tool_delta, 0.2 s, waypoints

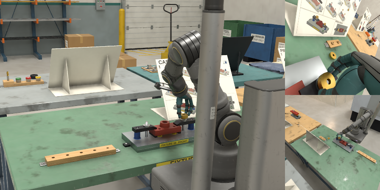R 180 481 1402, 0 100 0, 68 0 73, 38, tips 13 14 105, 20 64 105, 5 65 105. Base. Camera 578, 1 28 96, 100 -2 0

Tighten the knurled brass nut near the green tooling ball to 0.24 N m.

R499497505501500438499t500500500m500500499 B500500500
